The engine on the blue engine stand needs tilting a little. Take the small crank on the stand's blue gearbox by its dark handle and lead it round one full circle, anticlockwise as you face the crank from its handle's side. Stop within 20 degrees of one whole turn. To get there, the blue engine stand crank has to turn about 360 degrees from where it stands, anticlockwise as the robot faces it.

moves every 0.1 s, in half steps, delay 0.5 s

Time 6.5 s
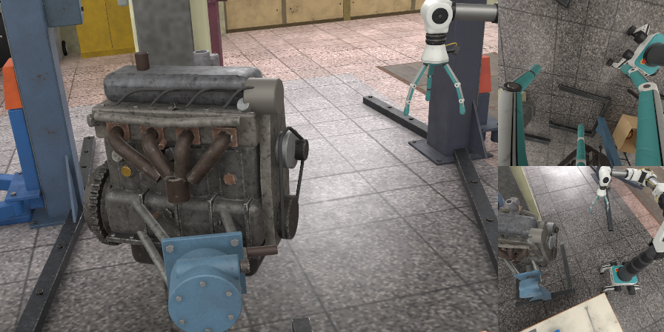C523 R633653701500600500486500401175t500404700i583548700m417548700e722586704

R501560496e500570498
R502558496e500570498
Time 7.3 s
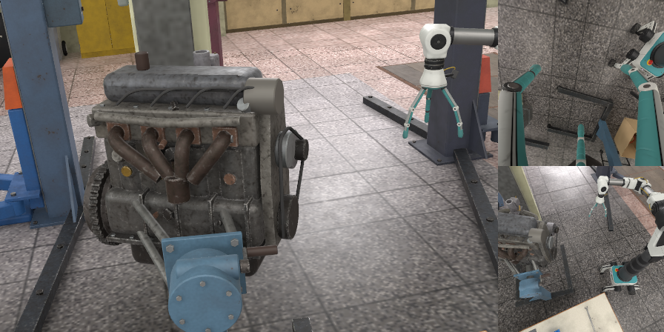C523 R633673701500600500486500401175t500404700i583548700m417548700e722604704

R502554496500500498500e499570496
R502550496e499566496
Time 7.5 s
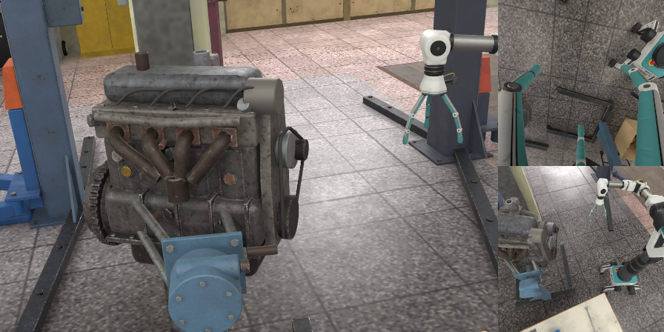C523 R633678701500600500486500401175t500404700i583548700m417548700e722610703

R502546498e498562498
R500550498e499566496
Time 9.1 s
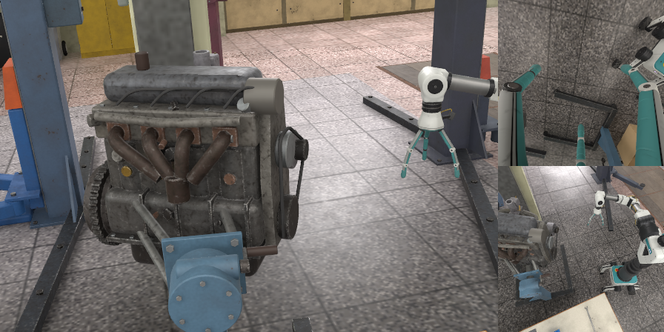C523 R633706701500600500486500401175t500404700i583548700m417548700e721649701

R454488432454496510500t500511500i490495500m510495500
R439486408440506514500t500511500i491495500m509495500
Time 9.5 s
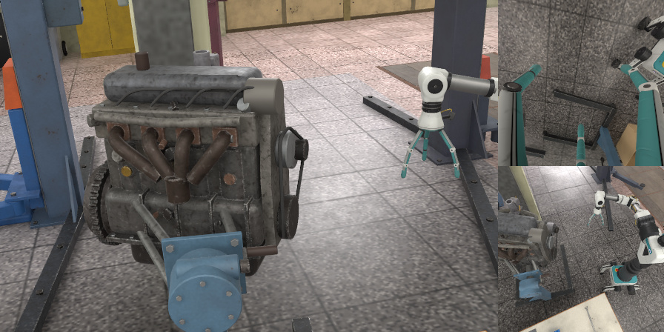C523 R633706700500600498487498401175t500405700i582547700m418547700e721649701

R420484373418550510500t500511500i491494500m509494500
R418488372417560501500t500511500i491494500m509494500
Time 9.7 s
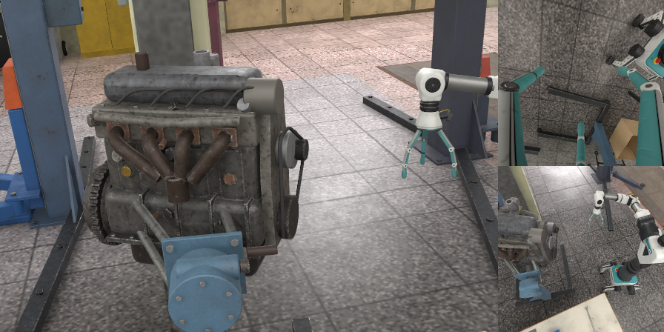C523 R630705696498599489489489401159t500414700i575543700m425543700e720646702

R418490372416566491500t500511500i490495500m510495500e489616448
R417494374415570483500t500511500i490495500m510495500
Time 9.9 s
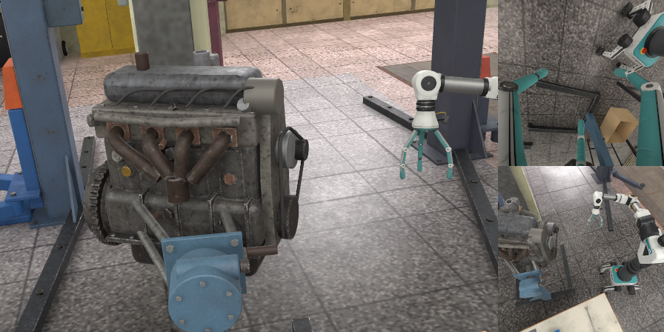C523 R625704688495596473488473404147t500421700i569540700m431540700e718646703

R417494374414570477500t500511500i490495500m510495500
R417496376415568471500t500511500i490494500m510494500
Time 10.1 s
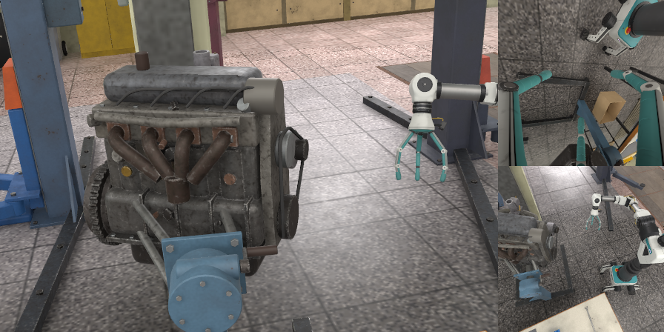C523 R619703677488588455481453414132t500428700i563536700m437536700e716649702

R417496376414566465500t500512500i490494500m510494500
R415496376414564461500t500512500i490494500m510494500e495610411
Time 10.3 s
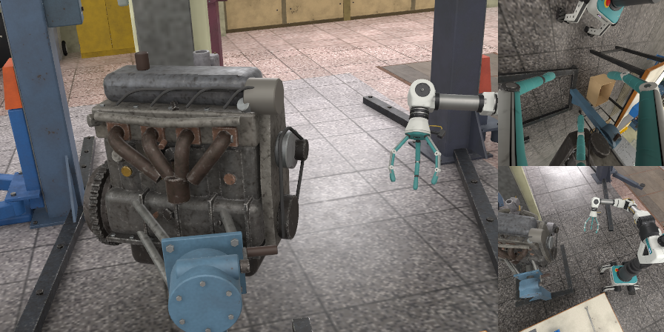C523 R611701666479577439468436430118t500436700i557532700m443533700e715655700

R413496374415560459500t500512500i490494500m510494500e492608402
R410494371414558461500t500512500i489494500m510494500
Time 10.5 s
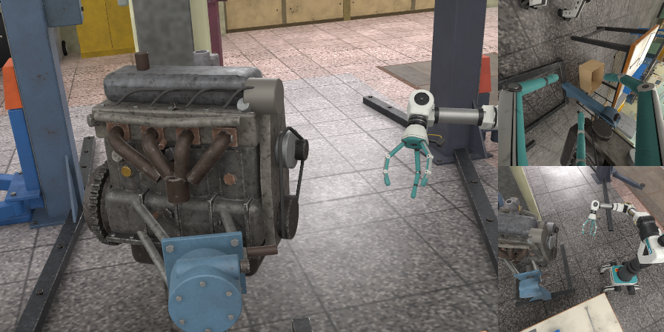C523 R604700656470563428453425454103t500443700i551529700m449529700e714664696

R406492369416554461500t500505500i491495500m509495500
R402492366418552463500t500504500i495497500m505497500
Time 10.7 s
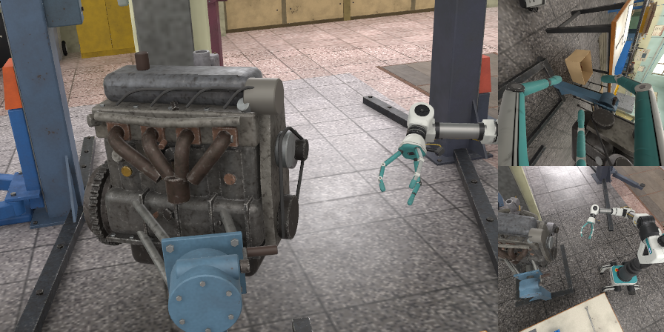C523 R597699646461548422441421481089t500450700i544526700m456526700e714673691

R399490364424550464500t500504499i496498499m504498499e471564412
R395486363429548469500t500502500i499499500m501499500e456538448
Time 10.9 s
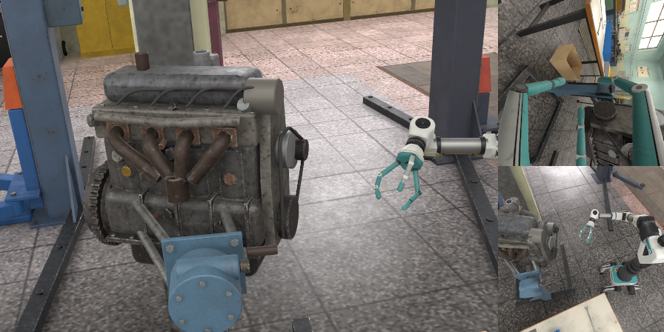C523 R589698636452535420432427510073t500459700i538522700m462522700e713681685

R393486363439548474500e436516480
R390488365448548479500e413510485
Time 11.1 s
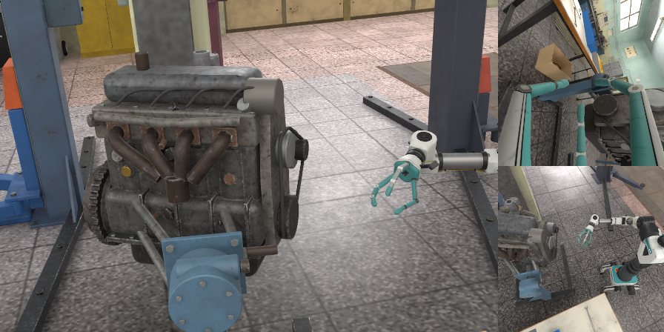C523 R581697626442522421428440536058t500466700i531518700m468518700e712689677

R386492366462548483500
R384494368477548489500e383532422
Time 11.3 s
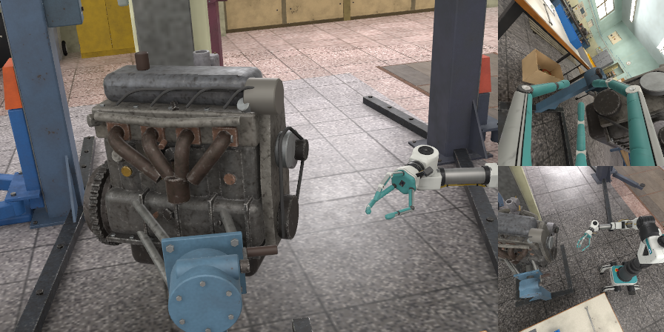C523 R573696616434512426429458557053t500467700i528516700m472516700e711696669

R377496371493550495500e384550364
R373496373508550499500e390558306
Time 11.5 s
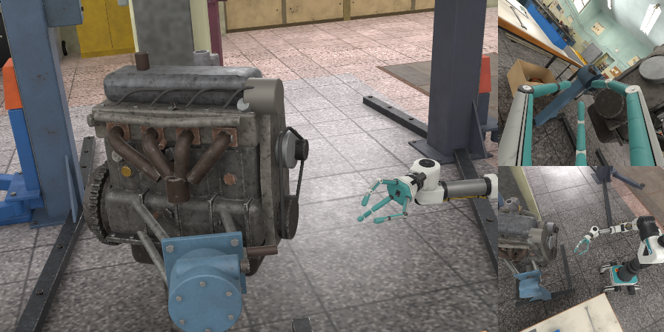C523 R564694606426504433434476572050t500469700i527516700m473516700e707700663

R371496377524550503500e394546273
R377492389534548504500
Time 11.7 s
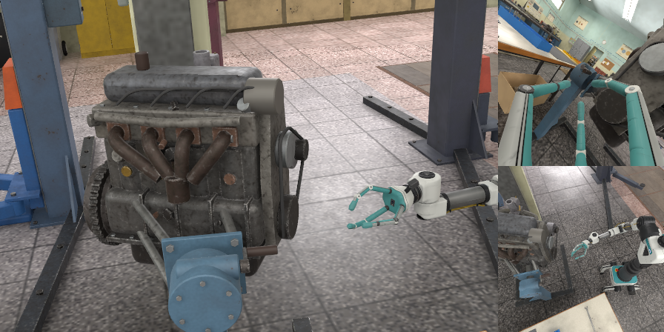C523 R554692596418499443443491582051t500469700i528516700m472516700e701701663

R391492407540542505500
R414492429538534505500
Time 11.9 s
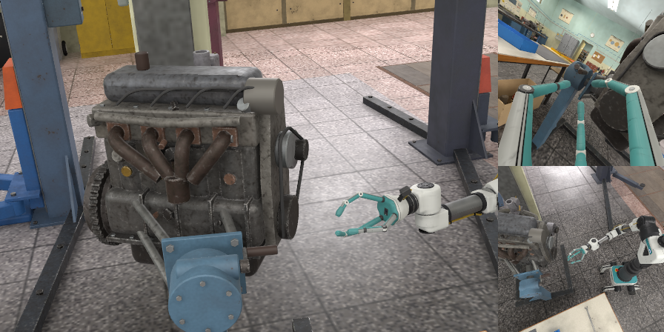C523 R544692587411498454454499589051t500469700i528516700m472516700e692703659

R436492447532526504500
R462494467522518503500e459484440
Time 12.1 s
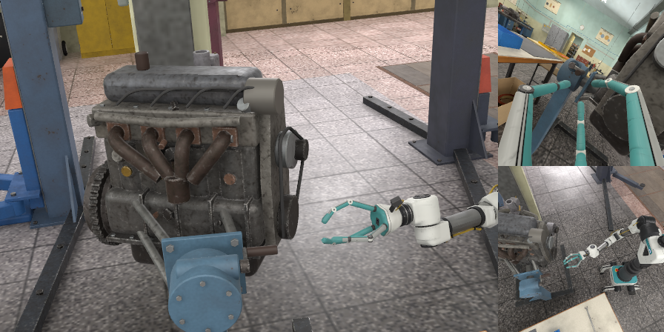C523 R534692579406498466466497594051t500469700i528516700m472516700e684708645

R480496481
hold
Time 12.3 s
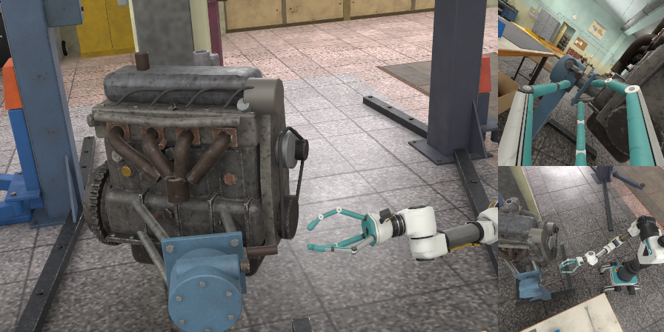C523 R524691571402499478478489597051t500469700i528516700m472516700e676711627

hold
hold
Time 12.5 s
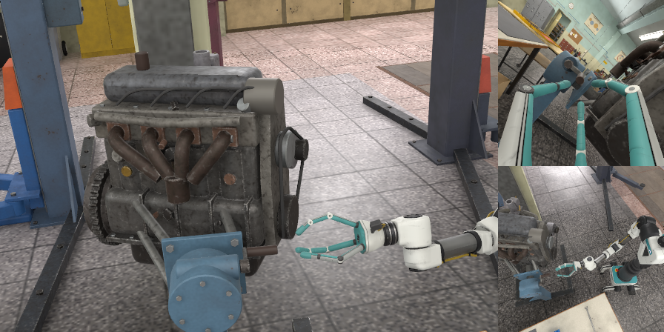C523 R517691566401500487487478597051t500469700i528516700m472516700e670710613

hold
hold
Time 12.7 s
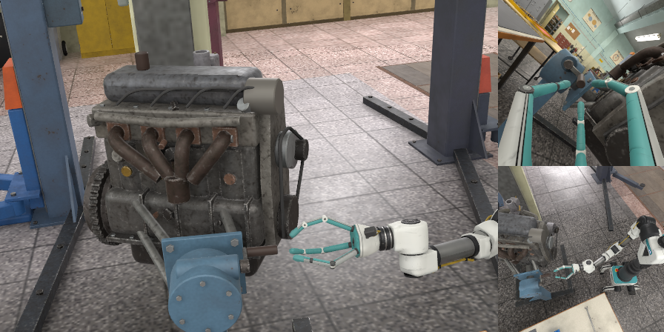C523 R513691564400500492492473596051t500469700i528516700m472516700e666709607

hold
R502496496
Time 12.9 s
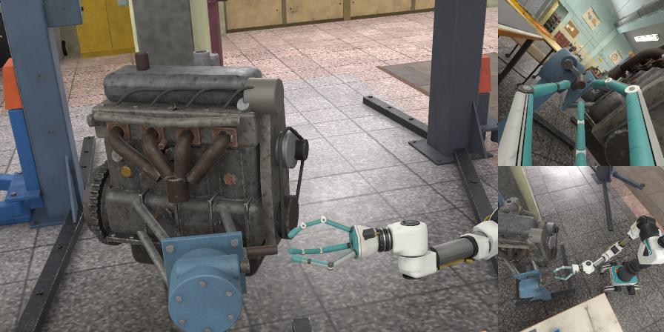C523 R513691564400500493493472596051t500469700i528516700m472516700e665708606

R504494497
hold
R502496496
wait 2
R486498496
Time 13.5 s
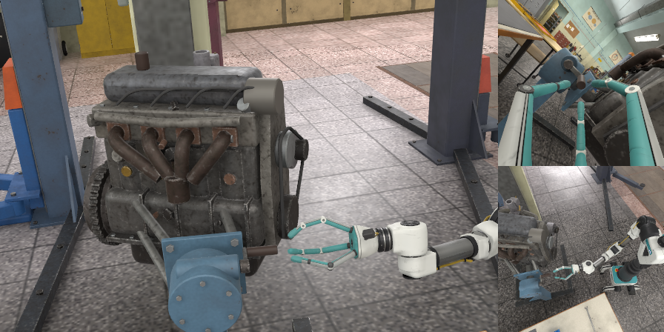C523 R513691563400500493493471596051t500469700i528516700m472516700e665708606

R470498496
R448498495
